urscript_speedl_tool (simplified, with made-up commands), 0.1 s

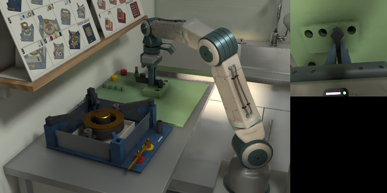R 23 562 1314, 0 100 0, -39 0 -92, 10. Base. Camera 623, 0 43 90, 100 1 0

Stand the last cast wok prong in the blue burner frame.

speedl(in_tool([-0.002, 0.023, -0.111, 0.06, -0.05, 0.09]), a=5)
rq_move(255)
set_base([0.000, 0.000, 0.00])
